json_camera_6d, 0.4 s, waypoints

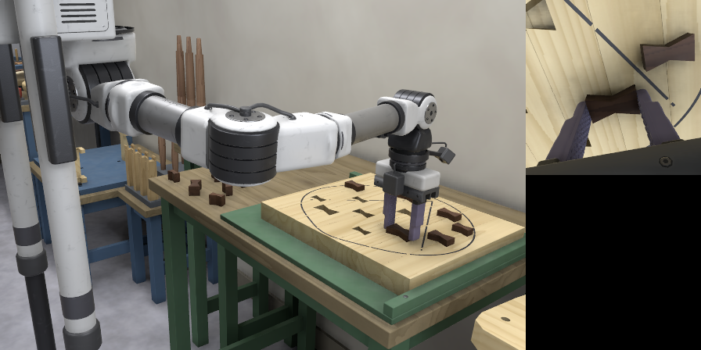R 259 99 1000, 0 95 32, 59 26 -77, 49. Base. Camera 485, 0 -95 -33
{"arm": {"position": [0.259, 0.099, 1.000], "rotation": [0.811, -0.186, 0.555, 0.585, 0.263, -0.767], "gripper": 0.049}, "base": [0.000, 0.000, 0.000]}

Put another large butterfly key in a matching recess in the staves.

{"arm": {"position": [0.259, 0.100, 1.000], "rotation": [0.811, -0.185, 0.555, 0.585, 0.263, -0.767], "gripper": 0.064}, "base": [0.000, 0.000, 0.000]}
